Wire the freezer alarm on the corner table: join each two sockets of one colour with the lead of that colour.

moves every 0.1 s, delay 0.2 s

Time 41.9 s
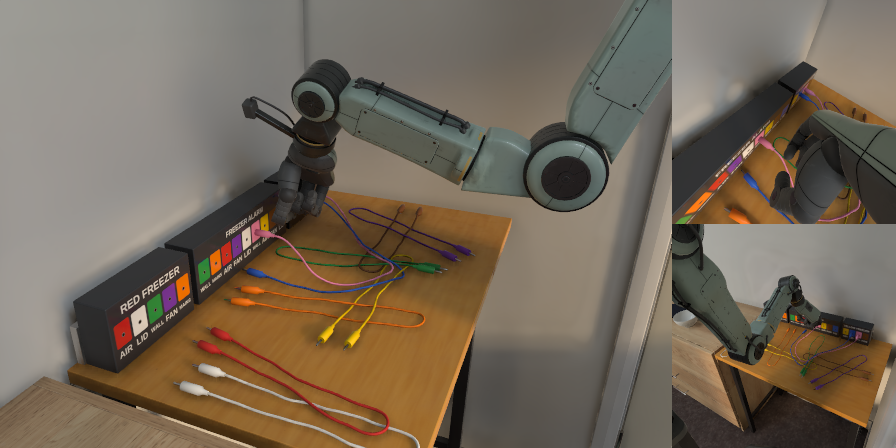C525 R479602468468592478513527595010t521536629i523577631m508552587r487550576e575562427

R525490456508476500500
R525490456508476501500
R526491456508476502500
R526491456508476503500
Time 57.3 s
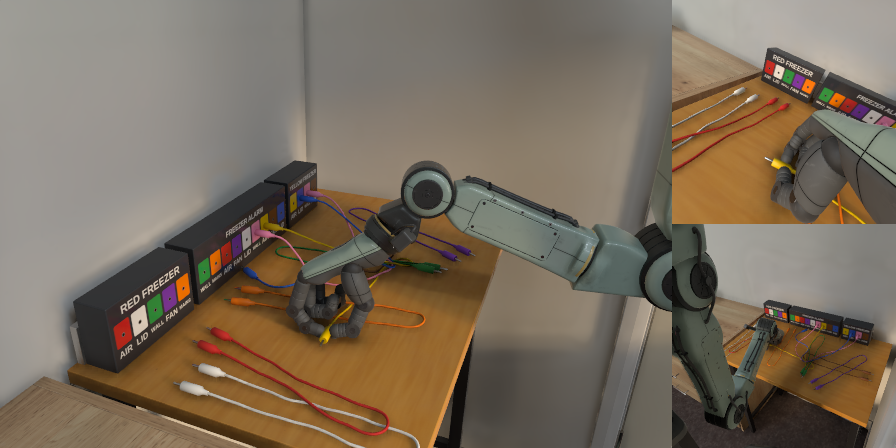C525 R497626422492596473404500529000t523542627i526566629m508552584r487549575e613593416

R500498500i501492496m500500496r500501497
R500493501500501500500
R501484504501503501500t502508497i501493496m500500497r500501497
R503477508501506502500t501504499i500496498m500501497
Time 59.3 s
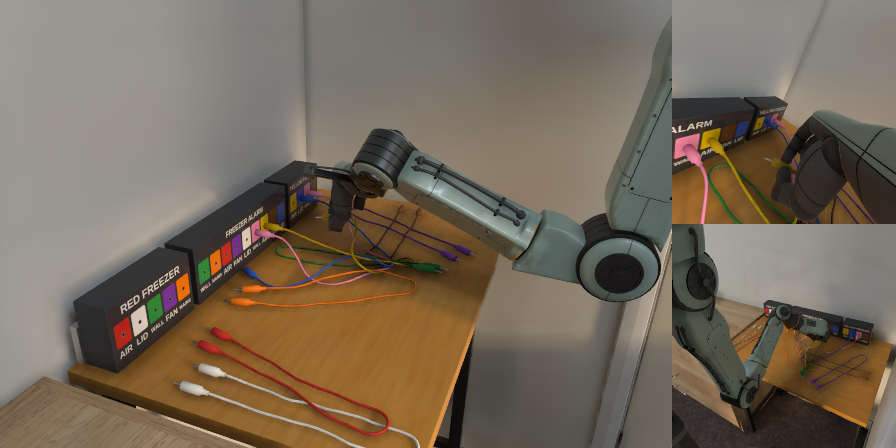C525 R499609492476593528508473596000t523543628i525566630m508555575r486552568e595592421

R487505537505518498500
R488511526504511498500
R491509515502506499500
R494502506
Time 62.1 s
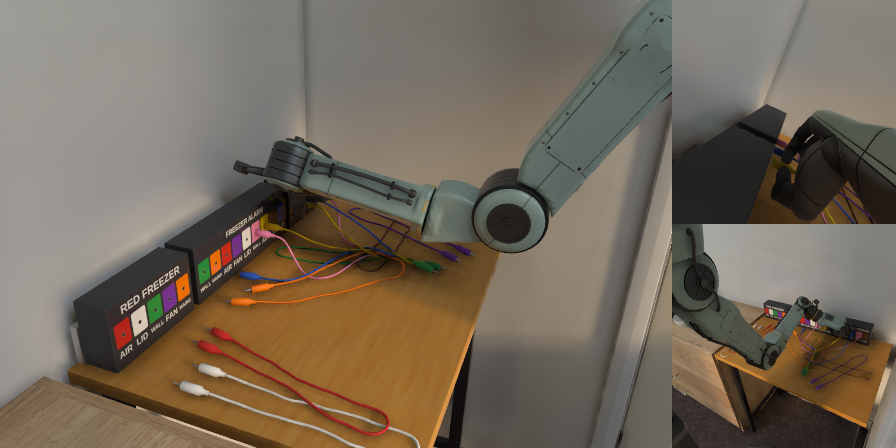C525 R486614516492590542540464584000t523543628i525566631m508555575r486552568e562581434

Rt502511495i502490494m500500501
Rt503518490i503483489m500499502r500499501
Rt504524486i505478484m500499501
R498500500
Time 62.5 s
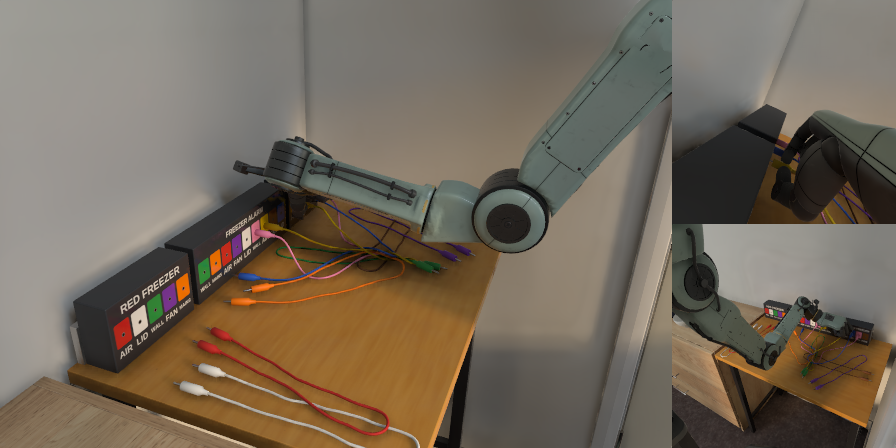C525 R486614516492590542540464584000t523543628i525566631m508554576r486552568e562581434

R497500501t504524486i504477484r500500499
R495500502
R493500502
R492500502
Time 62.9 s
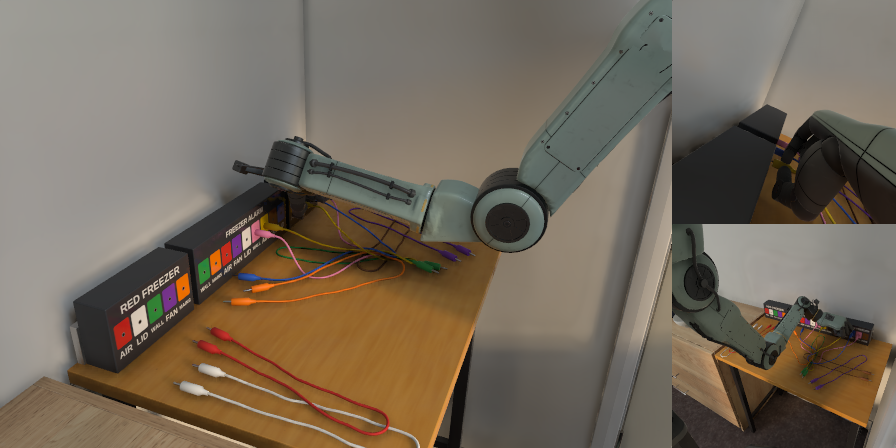C525 R485614516492590542540464584000t522544628i525567631m508554576r486551568e562580434

R490499502
R489499503
R488499503
R489498503
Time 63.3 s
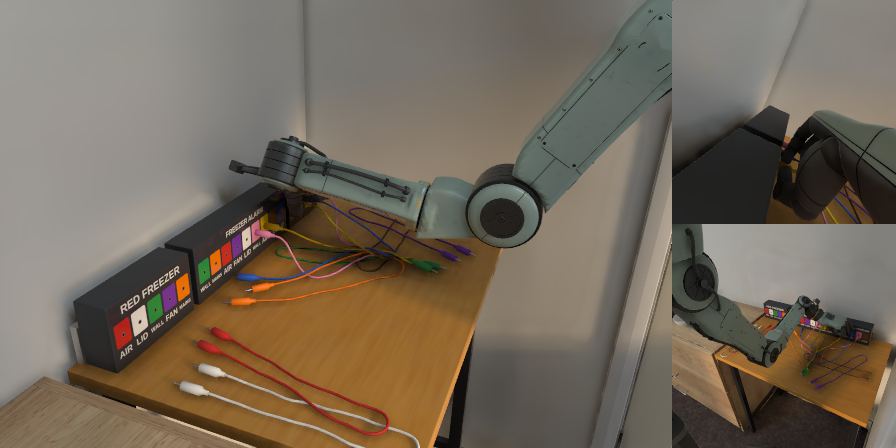C525 R484614517493590542541464584000t521544628i525567631m508554576r486551567e560579435

hold
R490498502
hold
Rt506521487i505478485m500501499
R492498501t503510495i502489494m500500499
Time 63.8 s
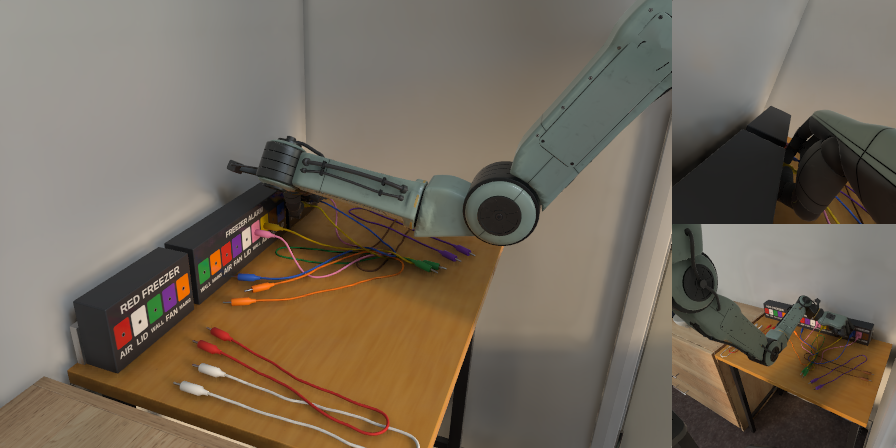C525 R483614517492590542541464584000t520545628i525567631m508554576r486551567e559579436

R495498500t501500500i500499500m500499500
R497498499t500499500i500501500m500499501
R499499498500500499500
Rt500499500i500500499
R502499499
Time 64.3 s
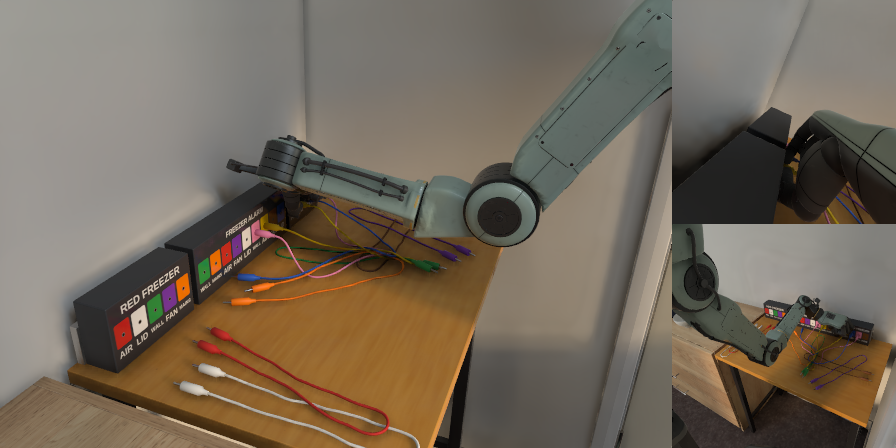C525 R482614517492590542540464584000t519543628i524568632m508553576r486551567e559579435

R505491498499501500500t500496500i500502499
R510481496498504501500t501493500i499508499m500499505r500498504
R518480499497508502500t502490501i499510499m500500507r501497507
R526487505497512502500t502494500m500500507r501498509
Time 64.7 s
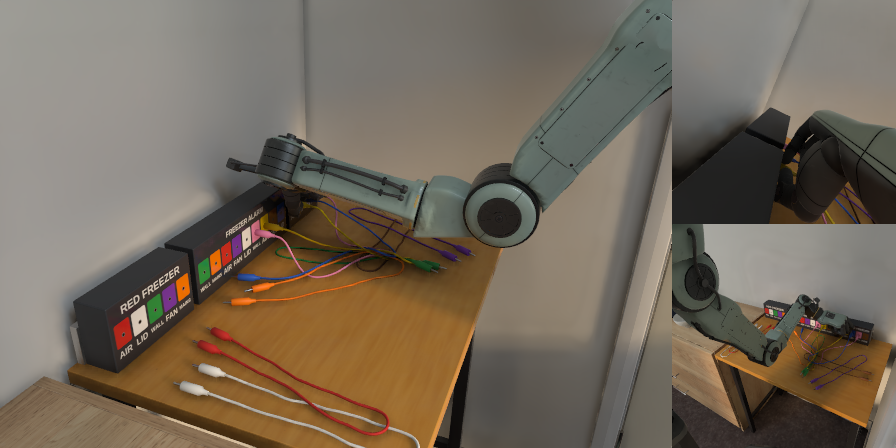C525 R483612516493591542541465584000t519542628i524569631m508553577r486551567e559579435

R532495510496515502500t502498500i500503500m500500507r500499507
R535500514496516503500m499500506r500500505
R537502515496516504500
R538502515496517504500m500500502
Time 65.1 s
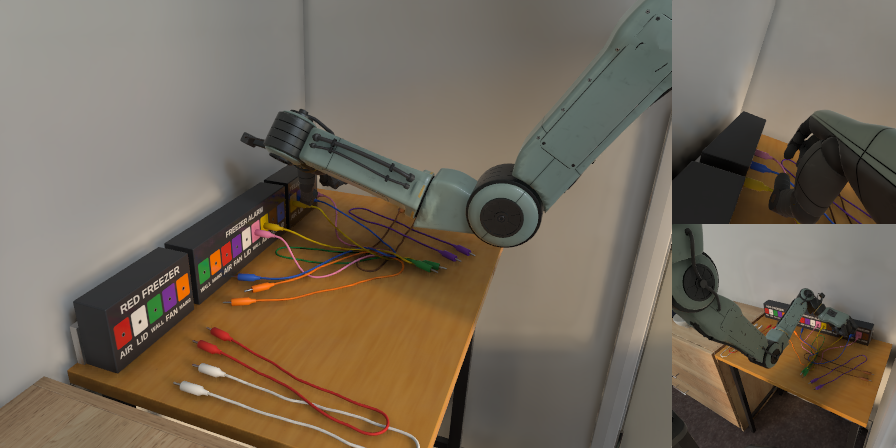C525 R494606518496592538556470578013t521534628i523579630m508552585r487548577e561580437

R538502515496517504500r500500501
R538502516497517504500
R538502516497517504500
R538502515498517504500
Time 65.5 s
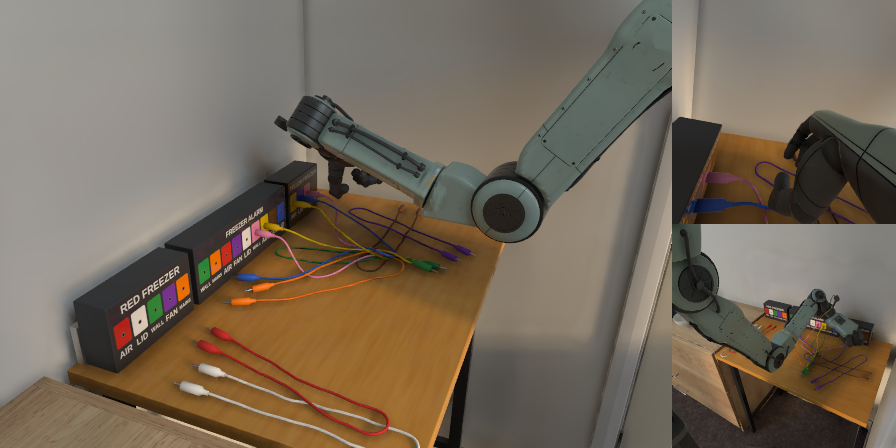C525 R511607524498594533575479563012t522534628i523579631m508552589r487548579e565580442

R536507514498516504500
R534513513498514505500
R525517510499512504500
R515517506499509503500
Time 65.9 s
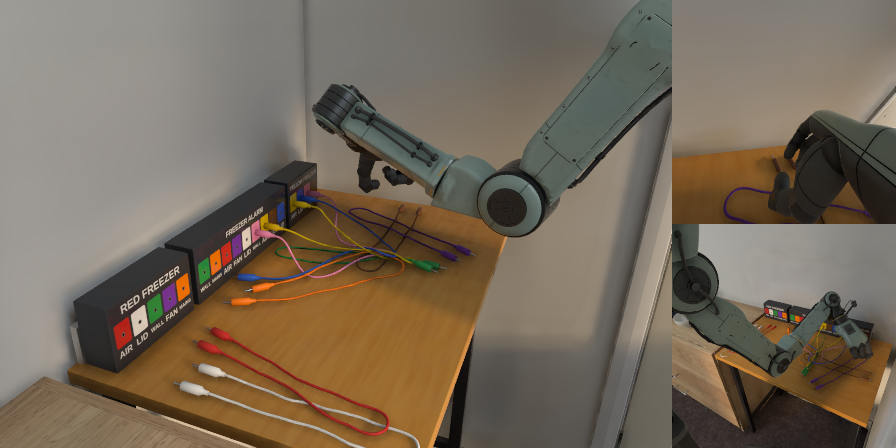C525 R528609531499595530590488542012t522534628i523579631m508552589r487548580e569581447

R506512503499505501500
R502505501500502500500
R500500500
hold
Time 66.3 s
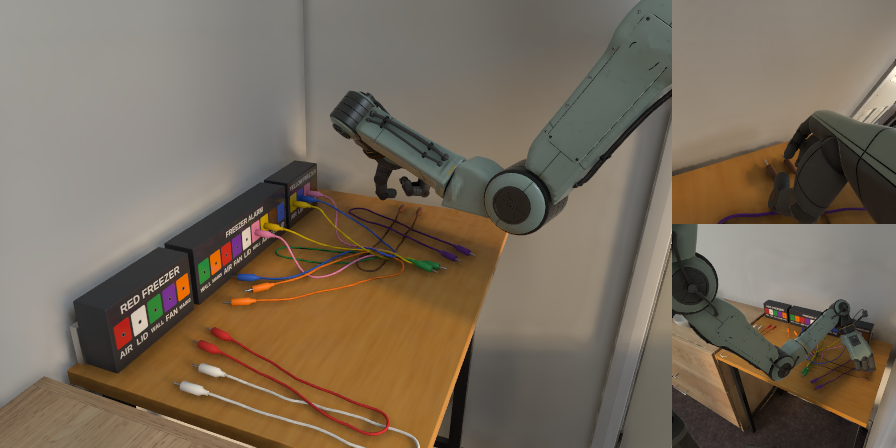C525 R536616534498596528595493529012t522534628i523579631m508552589r487548580e572581449

hold
R500507502
R502516505
R503519505
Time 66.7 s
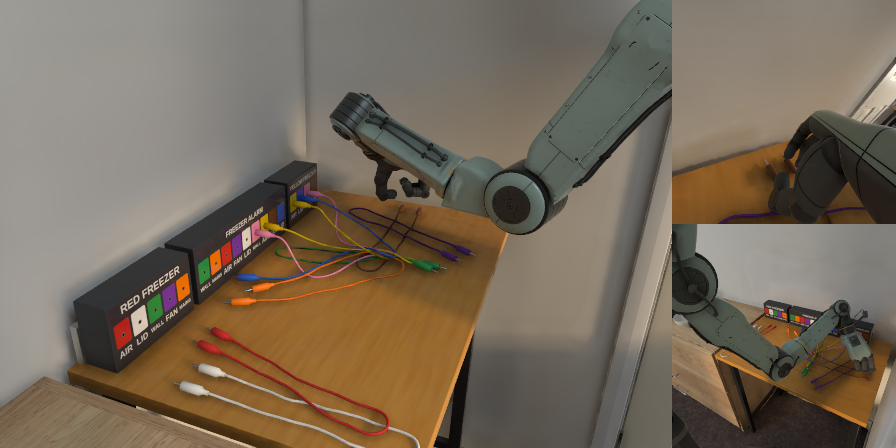C525 R536616534499596528596493529012t522534628i523579631m508552589r487548580e572581449

R501515502
R500511500
R500508500i500499500
R500505500t500504500i500496500
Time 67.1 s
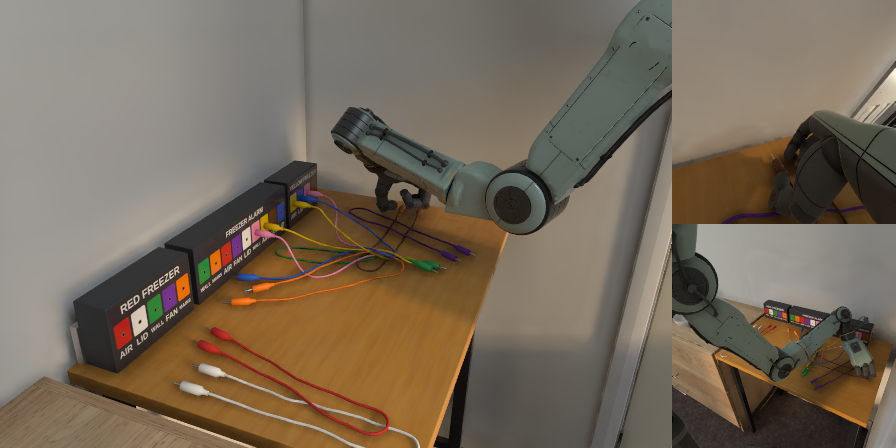C525 R537624536499596528596493528012t522534628i523579631m508552589r487548580e572581449

Ri500495500
R500501500t500504500i500495500
Ri501495500
R500501500i501495500
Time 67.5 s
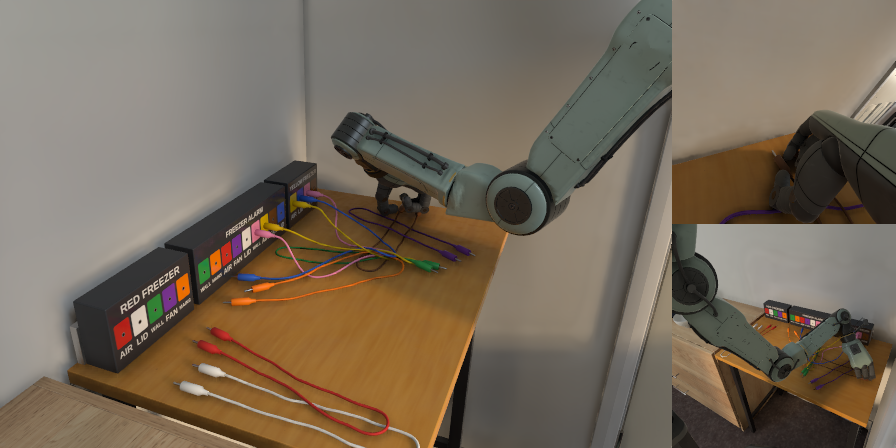C525 R537625536499596528596493529007t522538628i524575631m508552589r487548580e573581449

Rt500501500i501495500
R500502500t500498500i500499499
Rt500502499i500497498m500500499r500500499
Rt501506497i501494496m500500496r500500496
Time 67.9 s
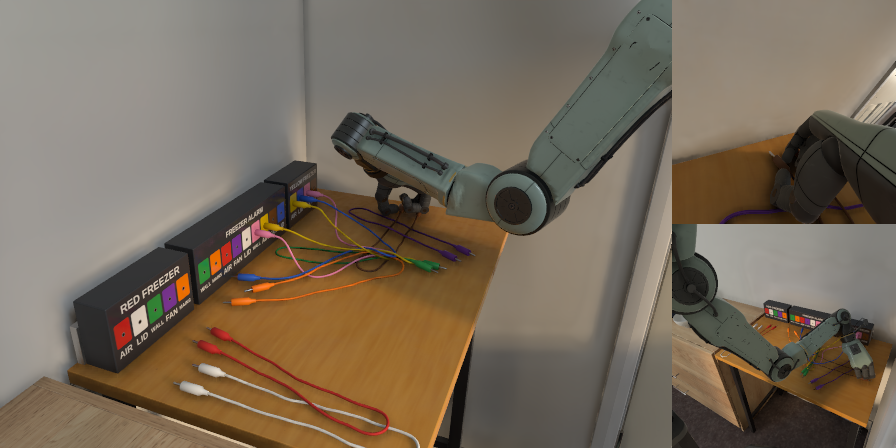C525 R537625536498596528596493529003t522539628i525570631m508552589r487548580e573581449

Rt501508497i502492496
Ri501494497m500500496r500500496
Rt500506499i500495499m500500496r500500497
Rt500502500i500498500m500500496r500500497
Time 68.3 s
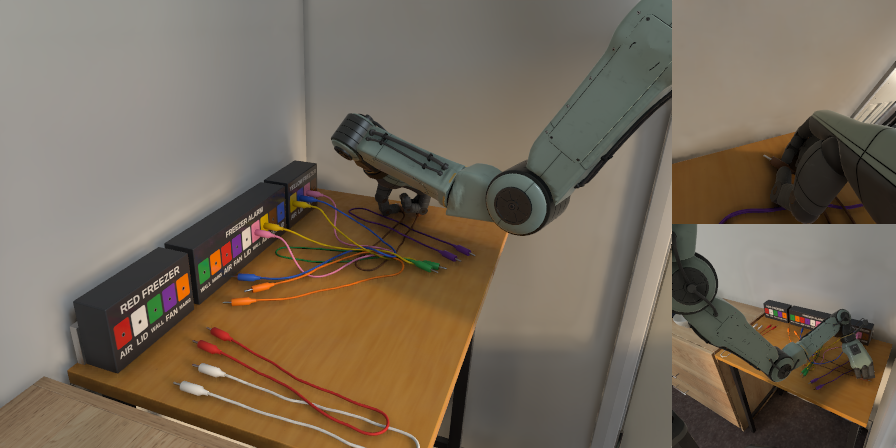C525 R536626536499596528596493529000t523542626i525567629m508552586r487548576e573581449

R500497500m500500496r500501497
R500493500t501503499i501497499m500500496r500501497
R498489500500497501500t500502499i500498499m500500496r500501497
R496486500499494503500t500504499i500496499m500500497r500501497
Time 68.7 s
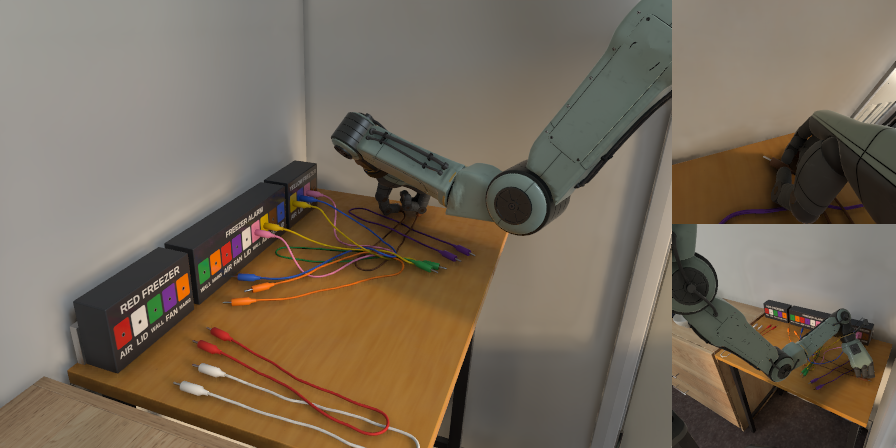C525 R537625536499596528596493529000t522542627i525567630m508552581r487549572e573581449

R494481500498490505500t501504499m500501498r500501497
R491476500497486506500m500501498r500501498
R488477500497484506500t501505499m500501499r500502499
R485481501497483506500
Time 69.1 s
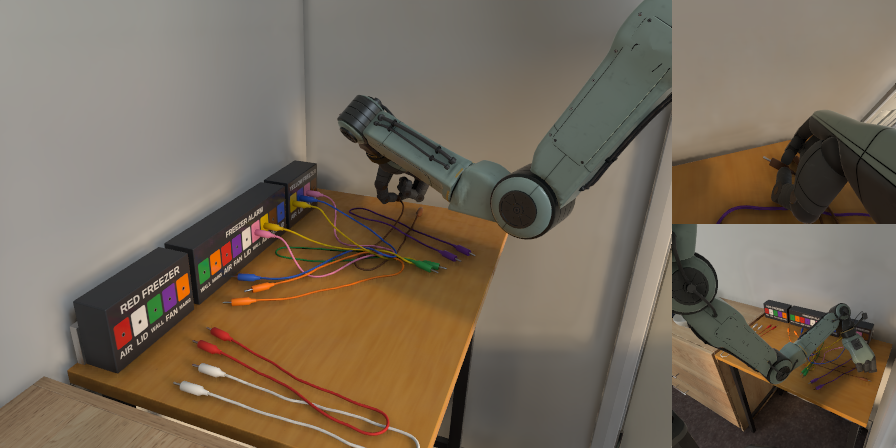C525 R534617536490596526592499540000t522542628i525566630m508553577r487550568e574582448

R482488501496483505500
R480494501496483505500
R478498501496483505500i501495498
R476500500496483505500t501506497i501494497
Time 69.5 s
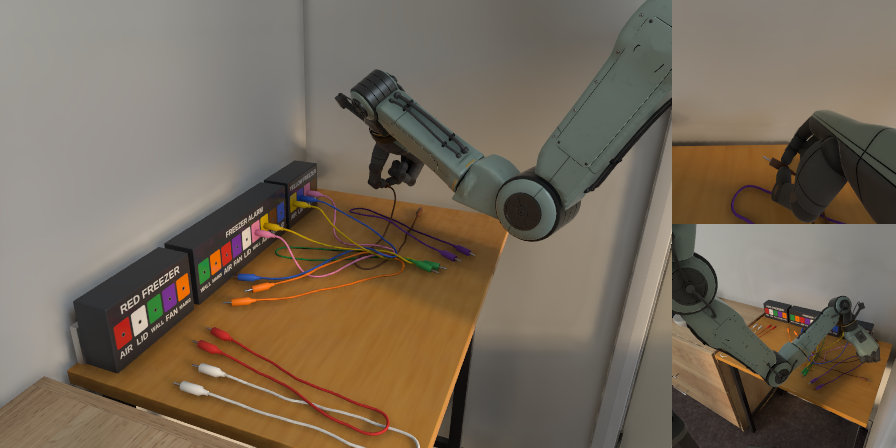C525 R526610535476596516578509562000t522542628i525567631m508554576r487552568e576583448

R475500501495483505500t501507497i501493497
R475500501495484505500t502508496i502493496
R475500501495484505500t502509496i502492496
R478501501494484505500t502510495i502491495
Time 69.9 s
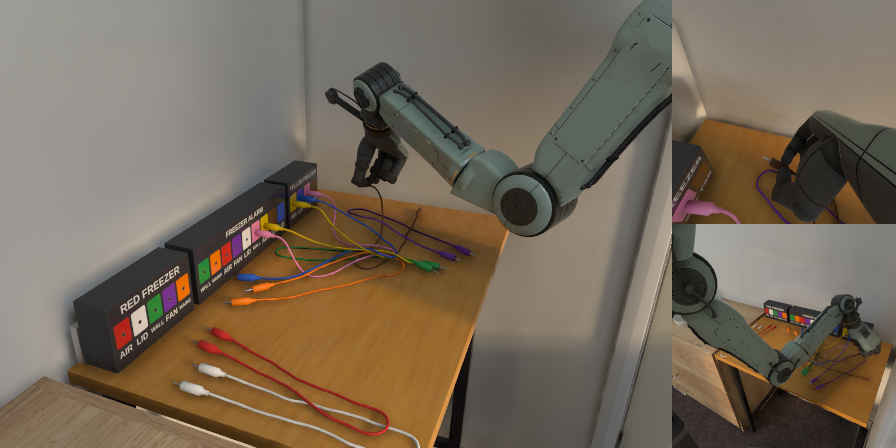C525 R515610535467595501558519579000t522542628i525566631m508554576r487552568e576582450

R480504499494486504500
R481509496495489503500t502511495i501490495
R485508498497493502500t502510496i501491496
R491503501t502511495i501490495
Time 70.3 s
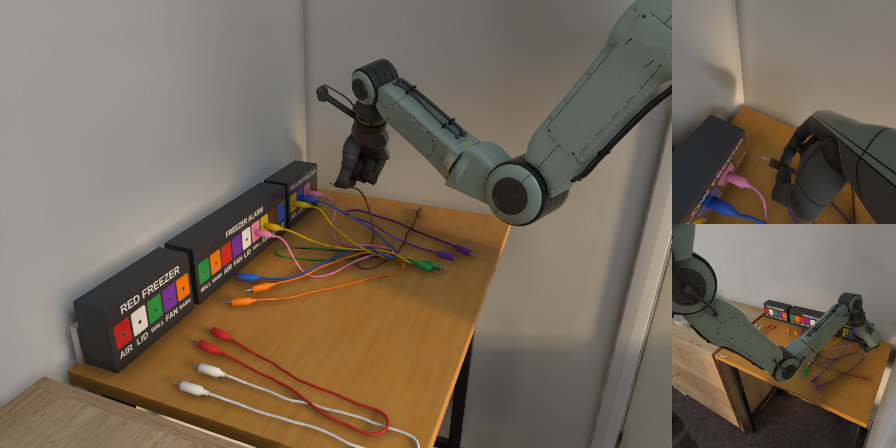C525 R505611534463592485537529588000t522542628i526566631m508554576r487552568e573580454

R496500501
R499500500t502507496i501493496m500501499r500500499
Rt502505498i501495498
hold
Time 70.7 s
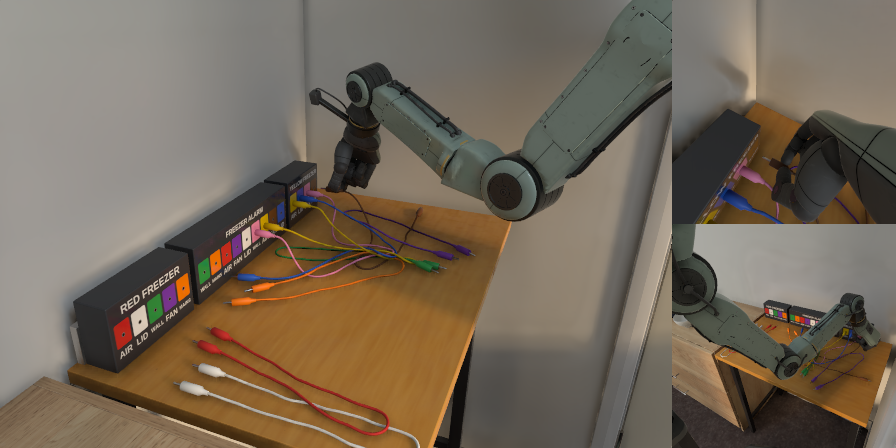C525 R501613534463591482533531589000t522542629i525566631m508554576r487552568e572579455

hold
hold
R495502503500501500500
R490504506500502500500
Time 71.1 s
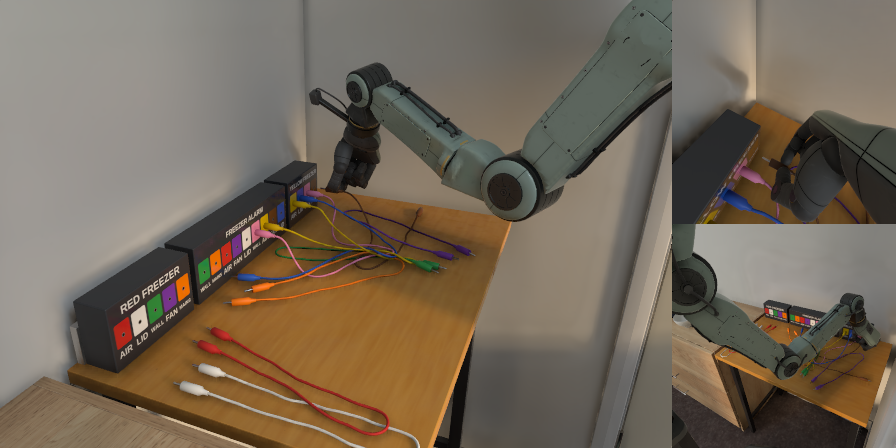C525 R501613534463591482533531589000t523542629i525566632m508555575r487552567e572579455

R490503506
R493500504501501500500
R496499502
R496499501
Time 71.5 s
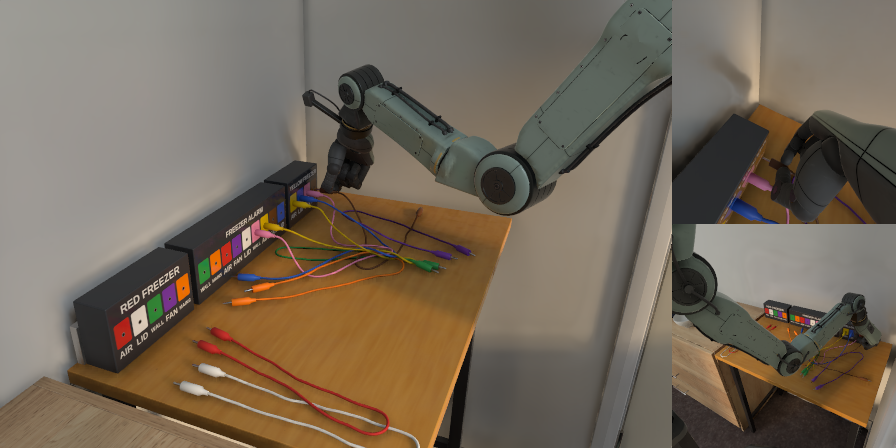C525 R497614536463591483535531588000t523542629i525566632m508555575r487552567e570577457

R496500501
R497500501
Rt501506497i501495497
Rt501508496i501494496m500499501
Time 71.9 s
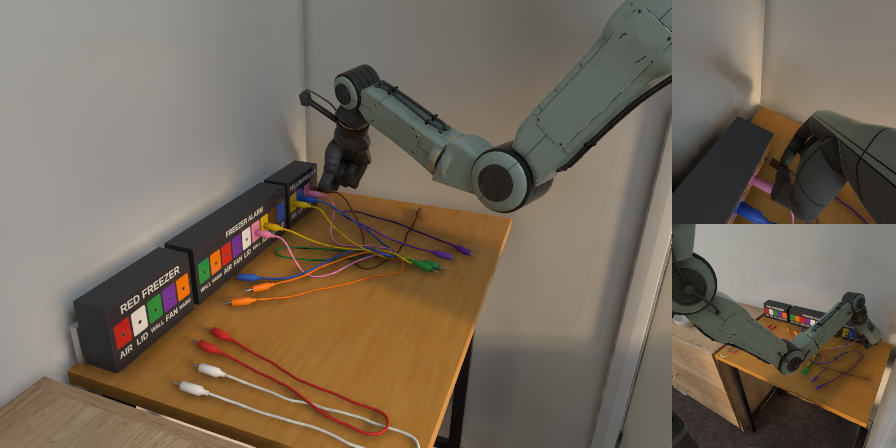C525 R496614537462591484536531588000t523542629i525566632m508555575r487552567e568576458

Ri501493496
Rt501509495i501492495
Rt502513494i502489494r500499501
Rt503520489i504482488m500500501r500499502
R498500500t504525485i505477484
R497500501r499500500
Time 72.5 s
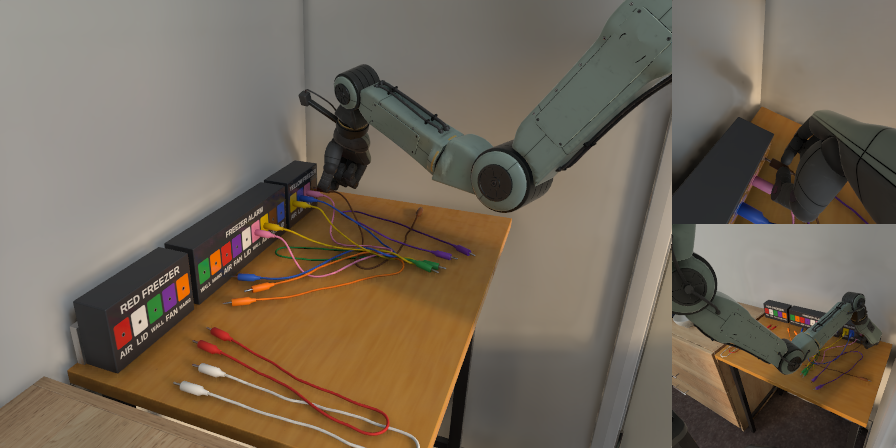C525 R496614537462591484536531588000t523542629i525566631m508554576r487552567e568576458

R496499501t504526484i505476483m500500499
R494499502r500501499
R491499502
R491500502
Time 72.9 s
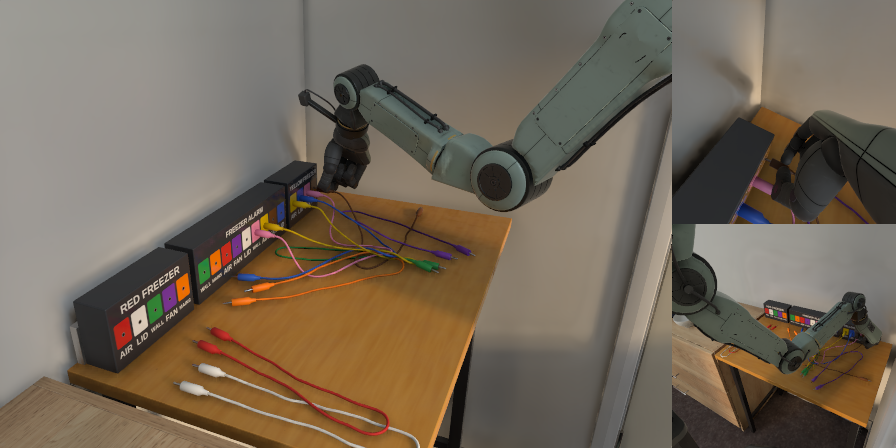C525 R496614537462591484536531588000t523543629i525567632m508554577r486551568e568576458

R490498503
R488498504
R487498504t505524485
R488498503
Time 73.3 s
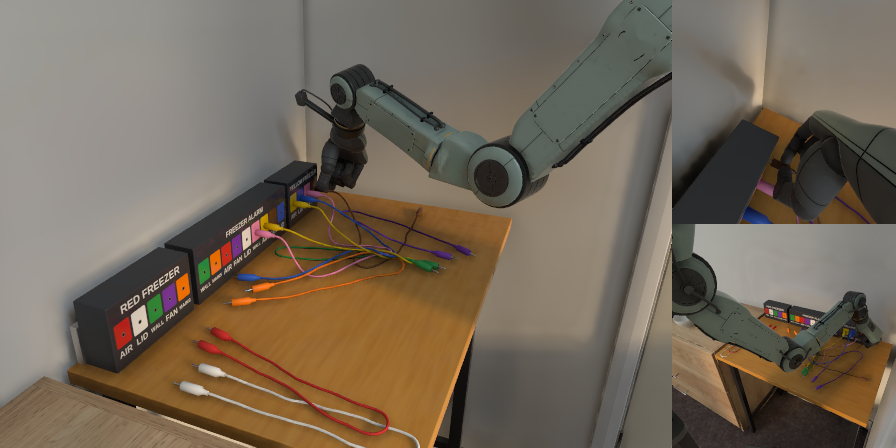C525 R494614538463591483536531588000t521544628i525567632m508554576r486552568e566574459

R489498503
hold
hold
R494499501t506518490i504480487
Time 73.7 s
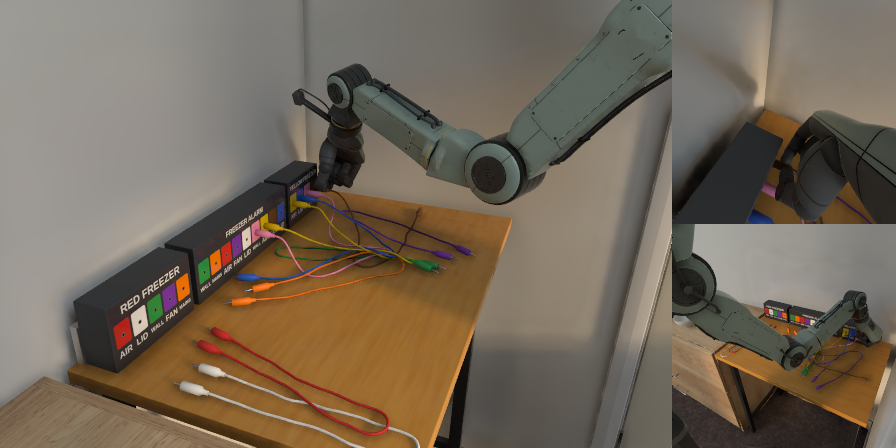C525 R493614538463591484536531588000t518544628i525567632m508554576r486552568e565574460

R496499500t502506497i501493496
R498499500t500499500i500499500
R499499499i500501500
R499499499t500499500
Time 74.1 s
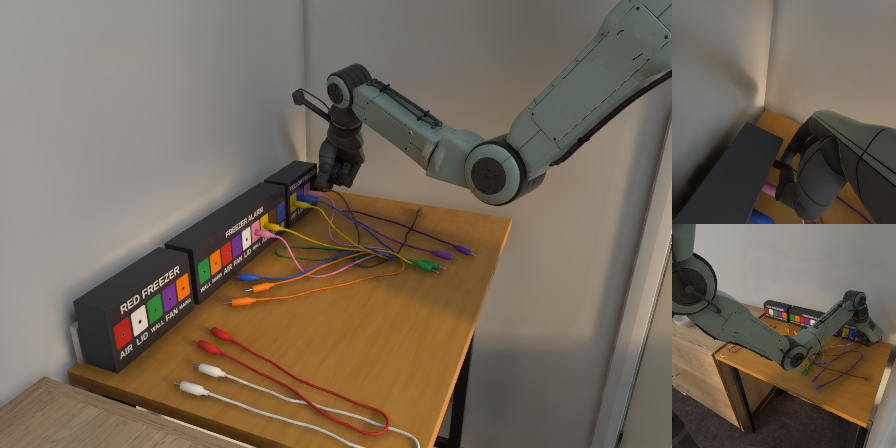C525 R493614538462591484536531588000t518544628i524567632m508554576r486552568e566574459

R500499499t500499500i500501500
R504500497505500502500t500497500i500502499
R508501495510501504500t501494500i499507498m500499504r500498503
R510501494513503505500t503496500m500498508r500497507
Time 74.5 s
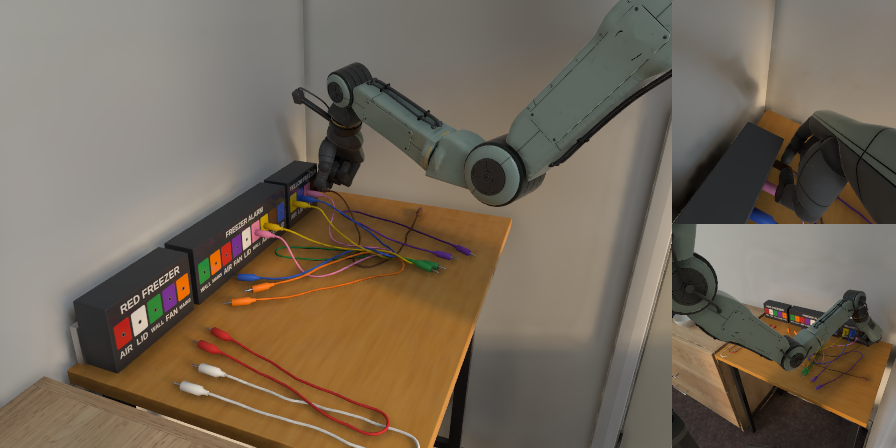C525 R493613538462591485535530589000t518542628i524569633m508554576r486552568e566574459

R511501494515503506500t503498500i499504499m500499510r500497508
R510502494516502507500t503500500i500499500m500500507r500498507
R510503495515503507500i500499500m500501506r500499505
R509504495513503506500i500499500
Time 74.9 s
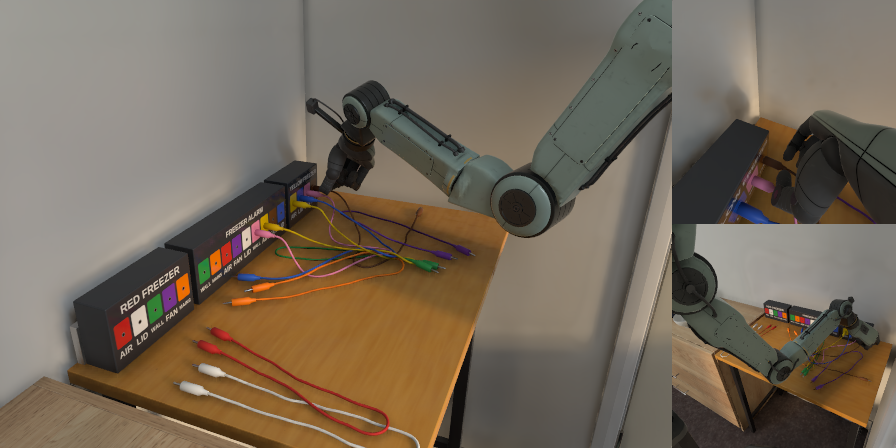C525 R497614536454589505537514592006t521538628i524576631m508552585r486549575e574582449

R507505496511502505500t500502500i500498500r500500502
R504503499506501503500t500504500i500495500
R502501502502500501500i501495500
Rt500503500i501495500
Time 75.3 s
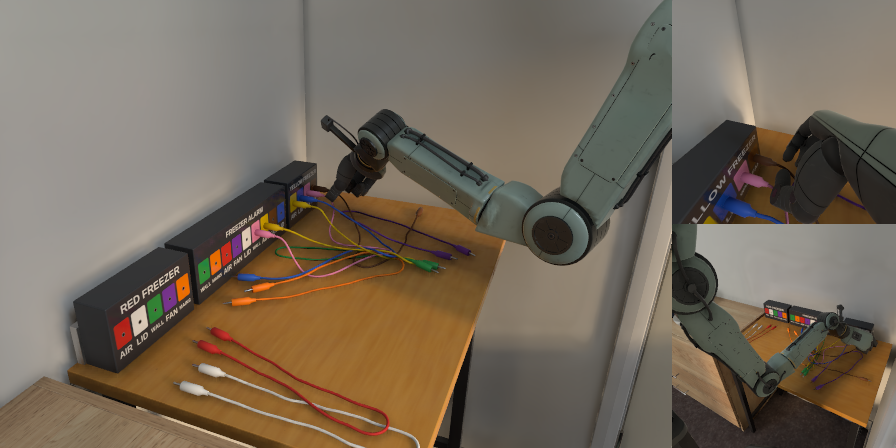C525 R500615535448582522539501592005t522539628i524573631m508553589r486548579e584588438

Rt500503500i501495500
R499500500i500495500
R498500501t500503500i500495500
R496500502t500504500i500495499
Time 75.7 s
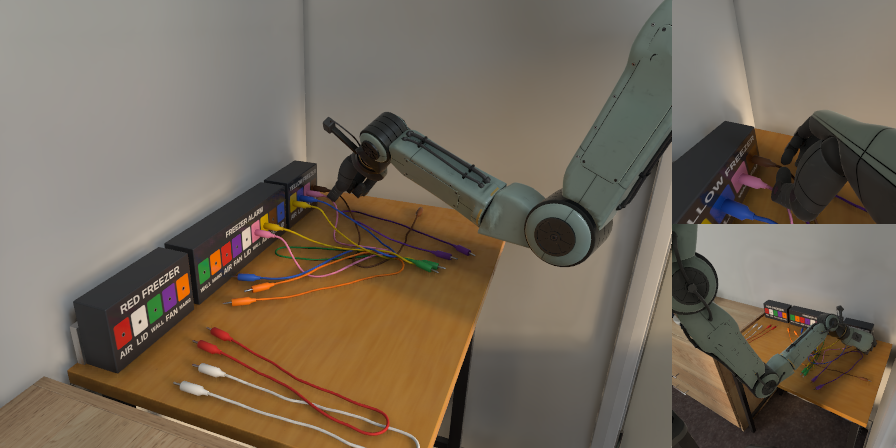C525 R500615536447582523539500592000t522543629i525567631m508553589r486548579e585588438

R494500503t501504500i501495499
R494500503t501504500i501495499
R493500503t502505500
R491499503t503509496i502492495m500500499r500501499
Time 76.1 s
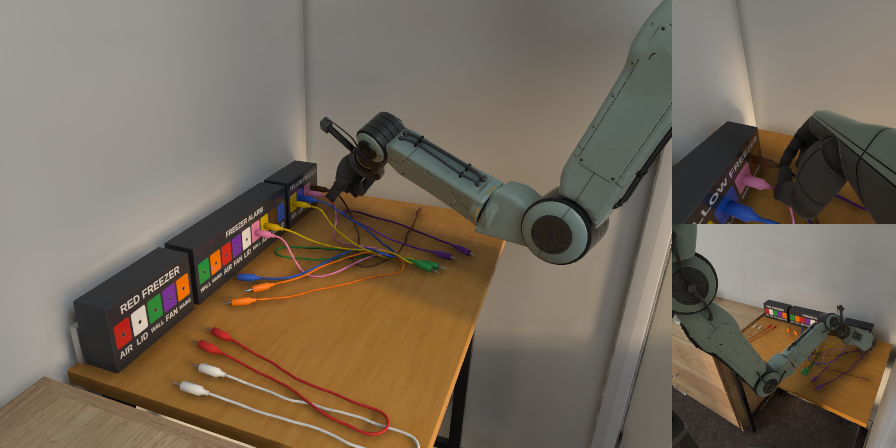C525 R499615537448582523539500592000t521545629i525562631m508553589r486548579e584588438

R490499504t505518489i504483488m500500496r500500497
Rt507525484i505477482r500500496
Rt506524485m500500496
Rm500500496r500500497
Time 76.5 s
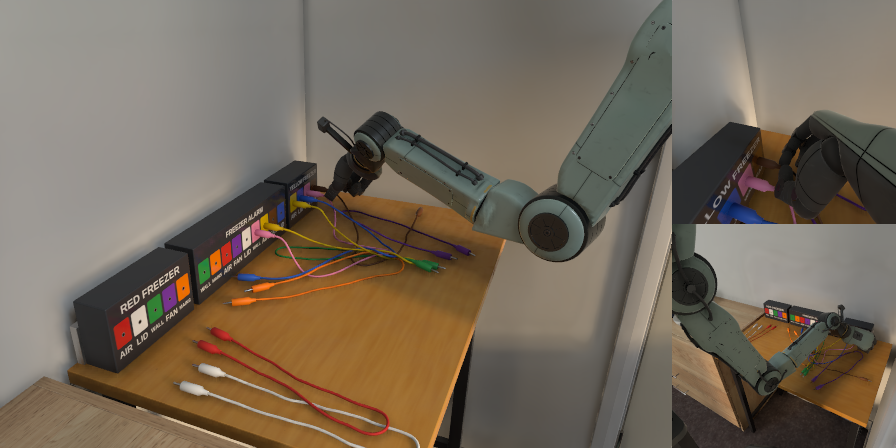C525 R498615537448582522539500592000t520547628i526562630m508553587r486548577e582587439

Rm500500496r500500497
Ri505479484
R495499501t505516491i503486489m500500501r501500500
R497499500t503502498i500501497m500499504r500500504
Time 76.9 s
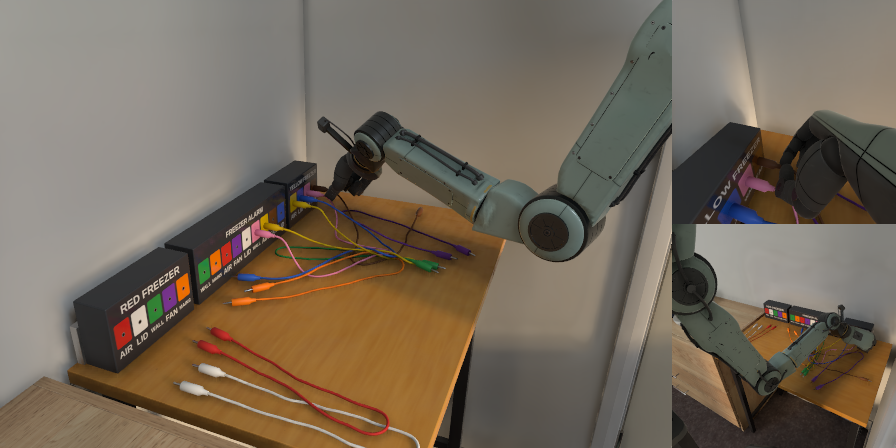C525 R498615537448582523539500592000t520548627i525561630m508553582r486548573e582587439

R498499500t502492501i498512500m499500506r500500507
R499499500t503490502i498513501m499500506
R499499500t504490502i498513502m500500503
R500498500t503492502i500504501m500500502
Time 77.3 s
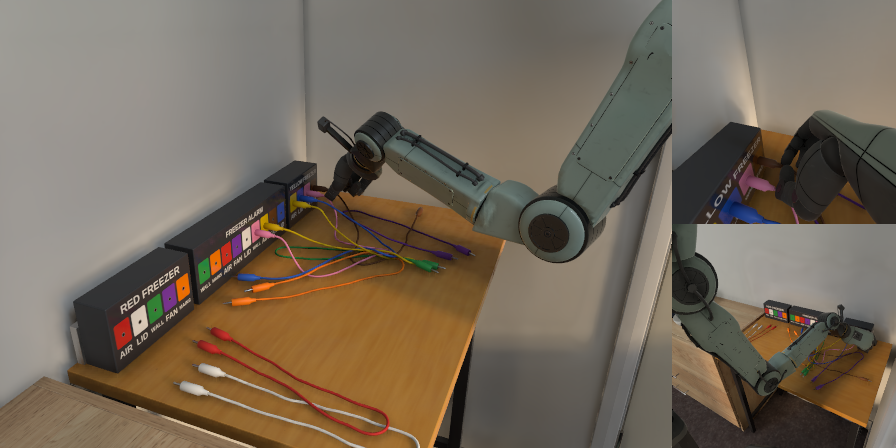C525 R498615537447582523539500592000t520544627i525568629m508552586r487548578e583588439

R501494499m500500501
R503492498i500498500
R502495499t499500500
R501498500t499503499
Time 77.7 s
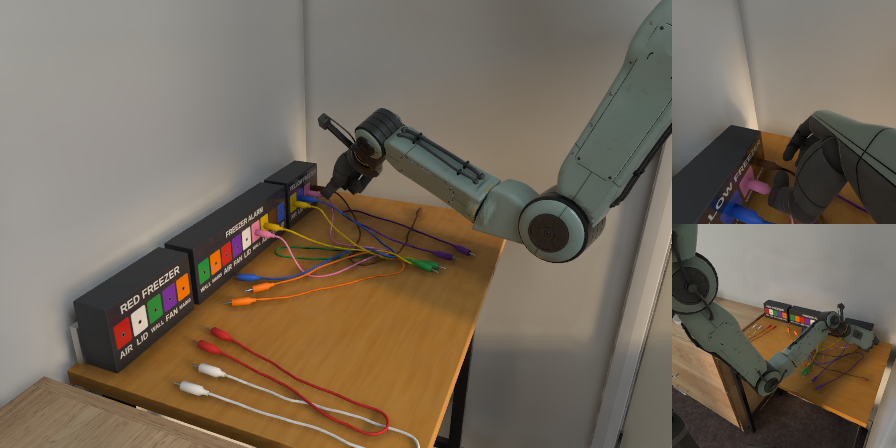C525 R498613537447582522539500592009t524535629i524575631m508552589r487548580e583588439

hold
hold
R500499500
R500494500t499501500e500495500
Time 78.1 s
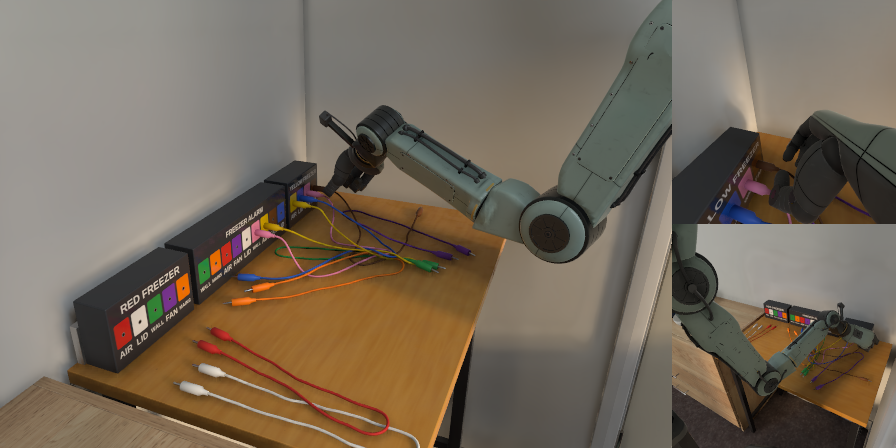C525 R499612537447582522539500592007t523537629i524574631m508552589r487548580e583588439

R500487500e500486500
R500480500e500480500
R500476500e499479500
R500475500e499480501
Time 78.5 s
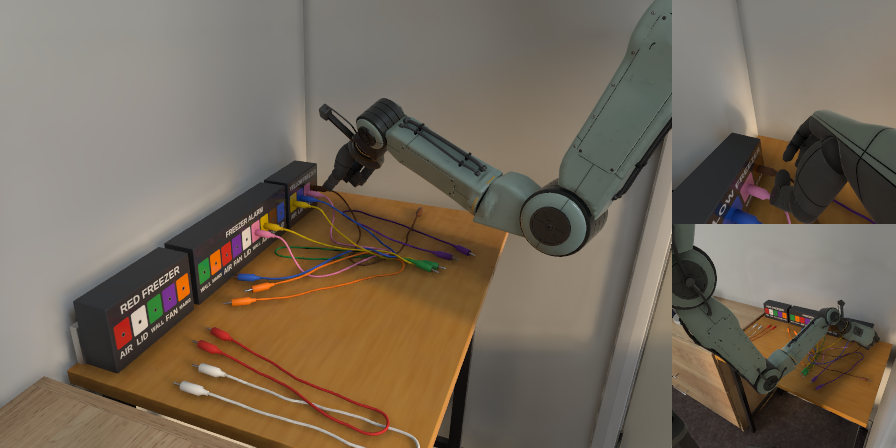C525 R499608537447582523539500592006t522538629i524574631m508552589r487548580e583585439

R500479500e500480500
R500486500e501480499
R500494500e501488499
hold
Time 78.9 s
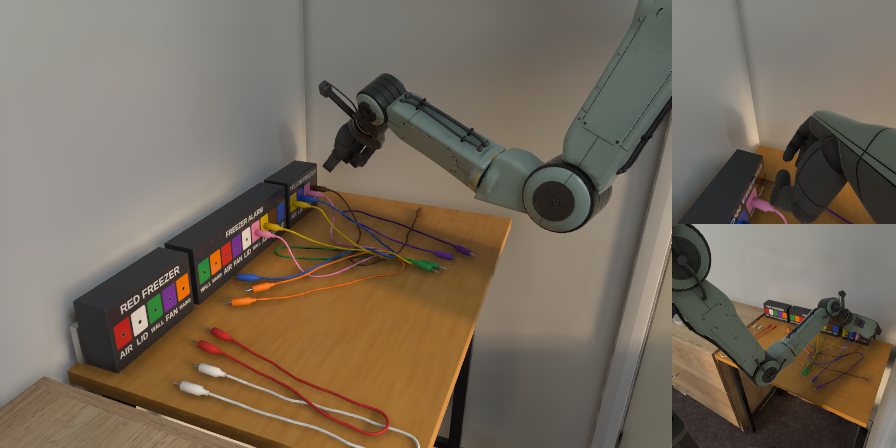C525 R499598537447582523539500592006t522538629i524574631m508552589r487548580e583576439

hold
hold
hold
R512502498499505498500t500499500i500501500
